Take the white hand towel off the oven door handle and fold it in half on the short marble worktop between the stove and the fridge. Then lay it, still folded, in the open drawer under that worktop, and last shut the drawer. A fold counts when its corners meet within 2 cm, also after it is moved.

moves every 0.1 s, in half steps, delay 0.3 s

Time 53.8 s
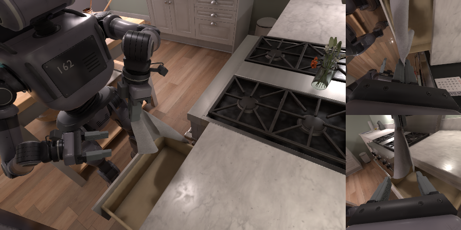C548 R432629339587537532535500406068e329652338 L461606345471594482554500416005e468582421

hold
hold
hold
hold
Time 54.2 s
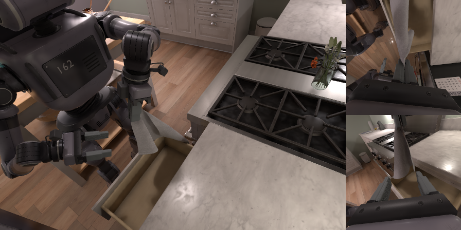C548 R432629339587537532535500406068e329652338 L461606345471594482554500416005e468582421

hold
hold
hold
hold
hold
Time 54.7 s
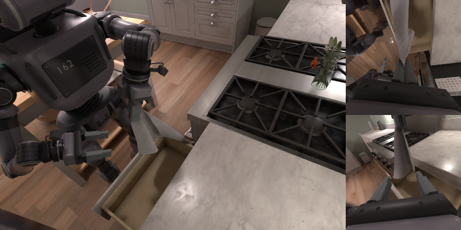C548 R432629339587537532535500406068e329652338 L461606345471594482554500416005e468582421

hold
hold
hold
hold
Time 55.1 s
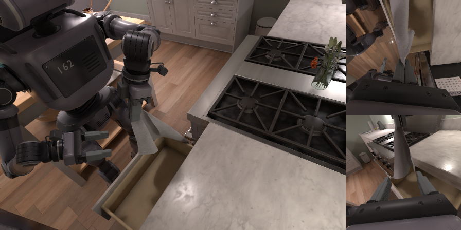C548 R432629339587537532535500406068e329652338 L461606345471594482554500416005e468582421

hold
hold
hold
hold
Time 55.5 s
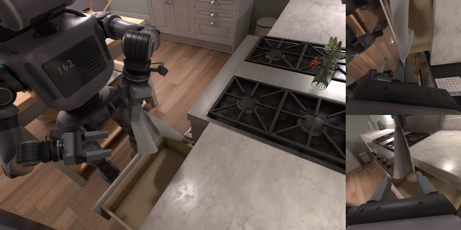C548 R432629339587537532535500406068e329652338 L461606345471594482554500416005e468582420

hold
hold
hold
hold
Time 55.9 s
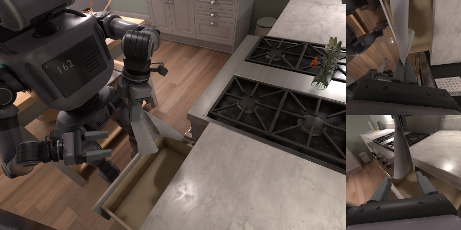C548 R432629339587537532535500406068e329652338 L461606345471594482554500416005e468582421

hold
hold
hold
hold
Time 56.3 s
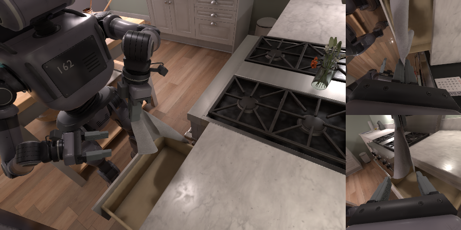C548 R432629339587537532535500406068e329652338 L461606345471594482554500416005e468582421

hold
hold
R509506498496502497484
R521514494495504493500
R538524491492506488500
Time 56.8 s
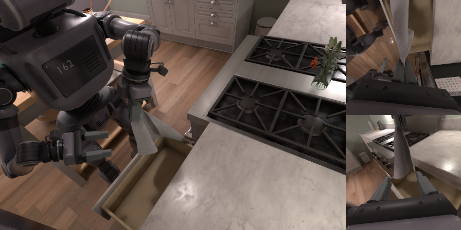C548 R432629339587537532535500406068e329652338 L461606345471594482554500416005e468582421

R553530488489508484500
R559532489487510481500
R557530490489508484500
R550524495492506488500
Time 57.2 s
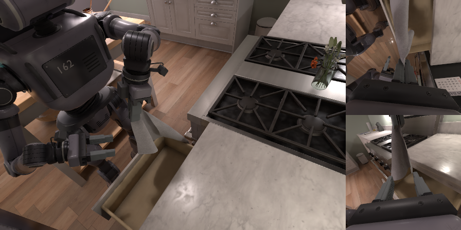C548 R436632337589534529532495405052e331654341 L461606345471594482554500416005e468582420

R545516500495504493500
R540512505e534506514
R537510507
R535508509
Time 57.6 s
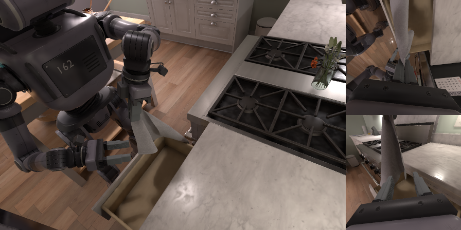C548 R448638335594526522526485405052e336656347 L461606345471594482554500416005e468582420

R531508506
R523506506
R516504503
R508502501
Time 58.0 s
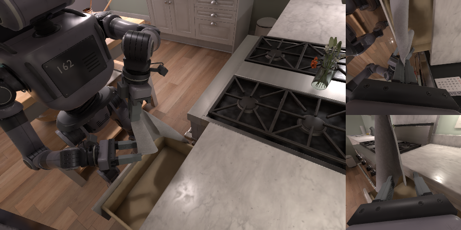C548 R456640337595525520525483405052e343657349 L461606345471594482554500416005e468582421

hold
hold
R500500500500500500460
R500500500500500500460
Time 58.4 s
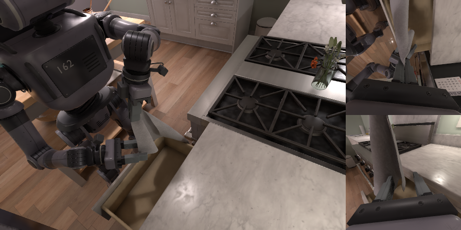C548 R460641338595525520525483405052e346657349 L461606345471594482554500416005e468582421

R500500500500500500460
hold
R500500500500500500478
hold
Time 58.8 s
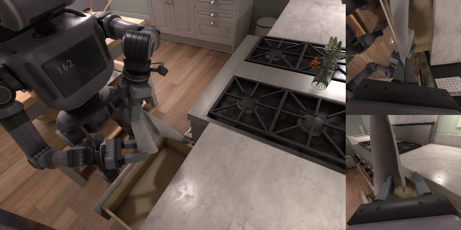C548 R460641338595525520525483405052e346657349 L461606345471594482554500416005e468582421

hold
hold
hold
hold
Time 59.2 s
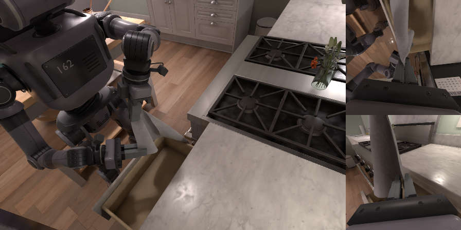C548 R460641338595525520525483405012e346657349 L461606345471594482554500416005e468582421

hold
hold
hold
hold
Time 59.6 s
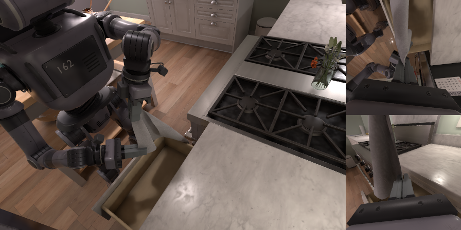C548 R460641338595525520525483405006e346657349 L461606345471594482554500416005e468582421

hold
hold
hold
hold
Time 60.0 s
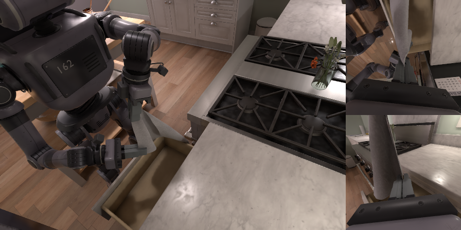C548 R460641338595525520525483405006e346657349 L461606345471594482554500416005e468582421

hold
hold
hold
hold
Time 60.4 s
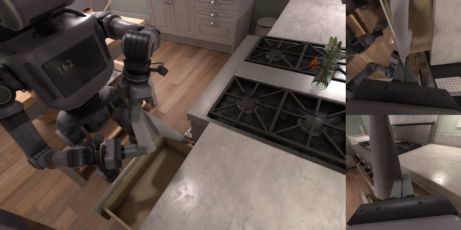C548 R460641338595525520525483405006e346657349 L461606345471594482554500416005e468582421

hold
hold
hold
hold
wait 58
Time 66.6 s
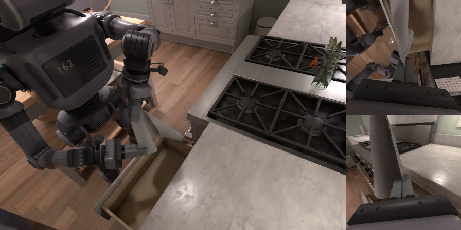C548 R460641338595525520525483405006e346657349 L461606345471594482554500416005e468582421

hold
hold
hold
hold
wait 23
